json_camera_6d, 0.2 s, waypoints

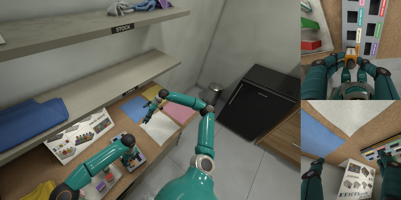R -44 106 1019, -56 62 55, 8 70 -71, 126, tips 0 -75 146, 12 74 147, -12 74 147. L -118 368 817, -4 71 70, 79 -40 46, 24, tips 0 20 145, 12 -20 147, -12 -21 146. Base. Camera 949, 5 -71 -70
{"right": {"position": [-0.044, 0.106, 1.019], "rotation": [0.822, 0.359, 0.442, 0.076, 0.700, -0.710], "gripper": 0.126, "thumb": [0.000, -0.075, 0.146], "index": [0.012, 0.074, 0.147], "middle": [-0.012, 0.074, 0.147]}, "left": {"position": [-0.118, 0.368, 0.817], "rotation": [-0.611, -0.572, 0.547, 0.790, -0.404, 0.461], "gripper": 0.024, "thumb": [0.000, 0.020, 0.145], "index": [0.012, -0.020, 0.147], "middle": [-0.012, -0.021, 0.146]}, "base": [0.000, 0.000, 0.000]}

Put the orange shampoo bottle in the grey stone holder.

{"right": {"position": [-0.044, 0.106, 1.019], "rotation": [0.822, 0.359, 0.442, 0.076, 0.700, -0.710], "gripper": 0.126, "thumb": [0.000, -0.075, 0.146], "index": [0.012, 0.074, 0.147], "middle": [-0.012, 0.074, 0.147]}, "left": {"position": [-0.119, 0.369, 0.817], "rotation": [-0.611, -0.573, 0.547, 0.791, -0.403, 0.460], "gripper": 0.009, "thumb": [0.000, 0.012, 0.143], "index": [0.012, -0.013, 0.145], "middle": [-0.012, -0.014, 0.145]}, "base": [0.000, 0.000, 0.000]}
